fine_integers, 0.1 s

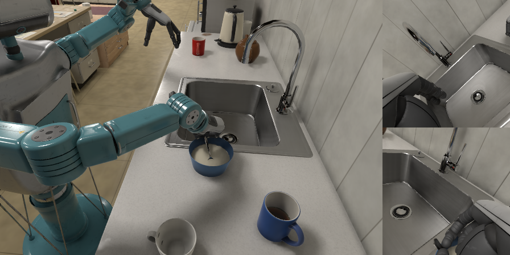R 664 -23 59, -16 34 -93, 93 37 -2, 0, tips 18 35 107, 19 53 108, 6 38 69. L 473 277 249, 0 0 -100, -100 0 0, 96, tips 15 12 123, 21 -106 124, 4 -106 125. Camera 651 -619 560, -5 79 -61, 100 8 3
66381,-2349,5888,-15839,-23123,-2747,0,1828,3472,10686,1949,5329,10796,561,3767,6865,47333,27684,24910,22234,-22193,7,9600,1521,1197,12310,2117,-10567,12424,410,-10621,12529

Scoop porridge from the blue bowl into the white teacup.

66512,-2577,5858,-15897,-23209,-2668,0,1821,3848,10524,1983,5002,10559,560,3760,6866,47334,27653,24911,22234,-22196,12,9600,1521,1197,12310,2117,-10567,12423,410,-10621,12529
